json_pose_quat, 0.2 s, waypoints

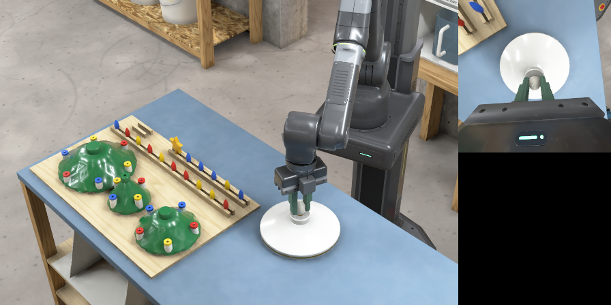R 566 42 80, 0 0 -100, -77 63 0, 22. Base. Camera 1756 582 1298, -67 -41 -63, -49 87 -4
{"arm": {"position": [0.566, 0.042, 0.080], "rotation": [0.002, 0.428, -0.904, 0.001], "gripper": 0.022}, "base": [0.000, 0.000, 0.000]}

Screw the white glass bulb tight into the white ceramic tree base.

{"arm": {"position": [0.567, 0.042, 0.081], "rotation": [0.002, 0.210, -0.978, 0.000], "gripper": 0.015}}
